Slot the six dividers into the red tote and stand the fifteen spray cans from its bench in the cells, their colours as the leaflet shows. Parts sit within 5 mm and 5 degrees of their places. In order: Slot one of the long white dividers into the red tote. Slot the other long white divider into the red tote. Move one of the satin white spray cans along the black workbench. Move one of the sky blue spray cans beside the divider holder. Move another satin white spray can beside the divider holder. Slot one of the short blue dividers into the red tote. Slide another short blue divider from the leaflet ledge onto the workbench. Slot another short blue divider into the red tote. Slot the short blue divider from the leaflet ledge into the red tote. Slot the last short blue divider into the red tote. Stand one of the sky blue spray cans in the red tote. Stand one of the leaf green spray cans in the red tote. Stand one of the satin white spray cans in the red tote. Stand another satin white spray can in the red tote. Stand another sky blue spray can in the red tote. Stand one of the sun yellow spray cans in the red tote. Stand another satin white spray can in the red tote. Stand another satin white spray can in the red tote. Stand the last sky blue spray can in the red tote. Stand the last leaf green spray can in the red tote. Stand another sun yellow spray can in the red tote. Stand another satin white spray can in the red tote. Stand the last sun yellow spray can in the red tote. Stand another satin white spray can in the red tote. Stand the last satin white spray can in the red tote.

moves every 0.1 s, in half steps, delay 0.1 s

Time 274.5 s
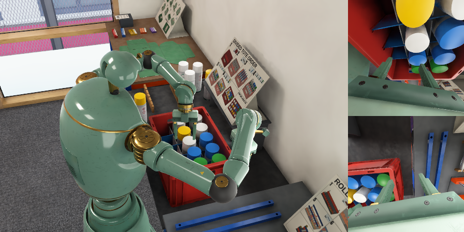C540 R567746470498600500542501409066e538708406 L510755516499590457599494487073e466698598

L442502594513516498500
L442502594513516498503
L442502594513516498500
L442502594514516499500
L442500594515516498500
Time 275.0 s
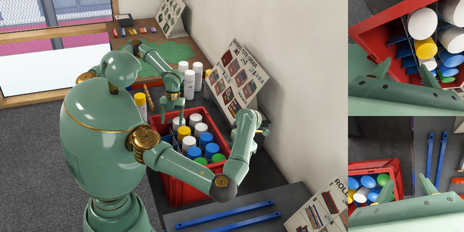C540 R567746470498600500542501409066e538708406 L495755541497595468596493472076e448693614

L442500594514516496503
L442502594513516498500
L442502594513514498500
L442500594514514496500
L442500594514516496503
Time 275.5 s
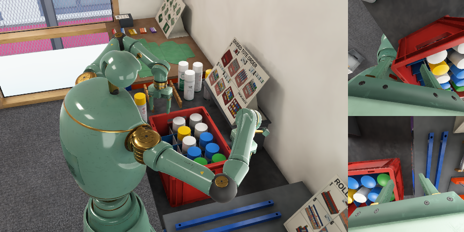C540 R567746470498600500542501409066e538708406 L482755563497598478591494460079e430690622

L444500595513516498500
L444500595514516499500e408496511
L442500594515514498500e407498503
L442500594514514496503e406502498
L442500594513516498500e410514495
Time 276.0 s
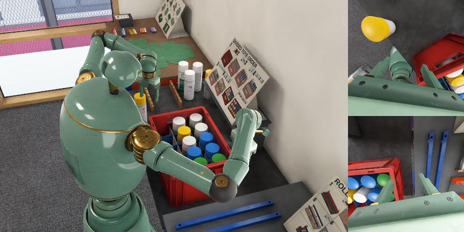C540 R567746470498600500542501409066e538708406 L467755589499600490584496447082e404690627

L444500590513516498500e416524492
L455502576513512498500e433522491
L467502555510508499500
L482500531
L492500514503502502500
